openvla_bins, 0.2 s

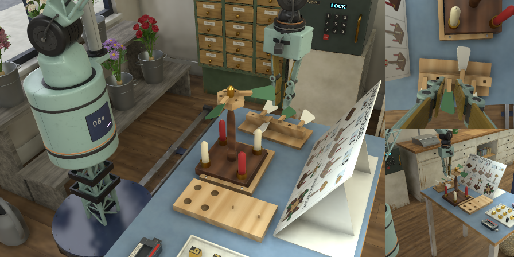R 287 -94 1282, 4 83 56, -78 -33 54, 23. Camera 1666, -7 -81 -58

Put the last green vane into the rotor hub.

134 139 144 128 120 123 33
